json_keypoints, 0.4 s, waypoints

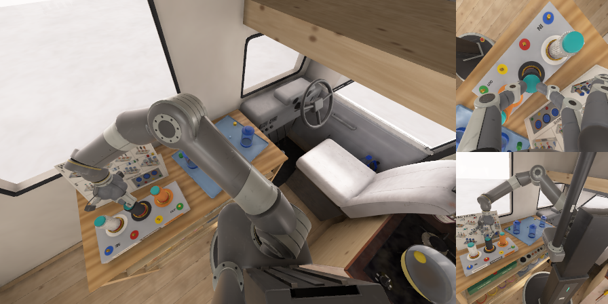R 216 609 199, -19 5 -98, 30 95 -1, 17, tips 0 -22 176, 30 120 161, 0 18 178, -30 125 157. Base. Camera 10 154 897, 55 -2 -84, -5 -100 0
{"arm": {"points": [239.0, 602.9, 316.9, 210.1, 591.3, 199.5, 221.2, 626.9, 199.2], "thumb": [0.0, -22.2, 176.0], "index": [30.3, 120.0, 161.1], "middle": [0.0, 18.4, 178.3], "ring": [-30.3, 124.7, 157.0]}, "base": [0.0, 0.0, 0.000]}

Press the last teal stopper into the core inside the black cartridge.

{"arm": {"points": [239.6, 603.1, 305.4, 212.5, 597.2, 187.9, 219.9, 621.2, 187.7], "thumb": [0.0, -18.5, 176.0], "index": [30.3, 124.3, 156.6], "middle": [0.0, 11.0, 178.3], "ring": [-30.3, 125.1, 156.9]}}
